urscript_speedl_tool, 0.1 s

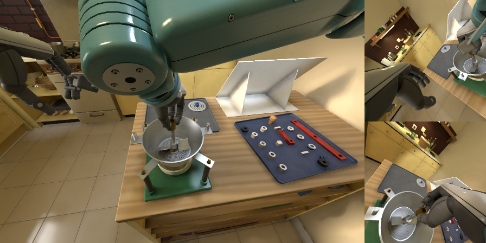R -26 221 239, 0 100 3, 37 -2 93, 10, tips 15 33 124, 24 59 125, 6 58 125. L -235 137 211, 1 100 0, -17 0 -99, 35, tips 15 -22 124, 24 -72 125, 6 -72 125. Base. Camera 1300, 0 67 74, 100 0 0

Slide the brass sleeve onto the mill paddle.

speedl(in_tool([-0.001, 0.002, 0.019, 0.00, 0.00, 0.00]), a=5) # right
rq_move(255) # right
set_thumb([0.000, 0.000, 0.000]) # right
set_index([0.000, 0.000, 0.000]) # right
set_middle([0.000, 0.000, 0.000]) # right
speedl(in_tool([0.000, 0.000, 0.000, 0.00, 0.00, 0.00]), a=5) # left
rq_move(161) # left
set_thumb([0.000, 0.000, 0.000]) # left
set_index([0.000, 0.000, 0.000]) # left
set_middle([0.000, 0.000, 0.000]) # left
set_base([0.000, 0.000, 0.00])
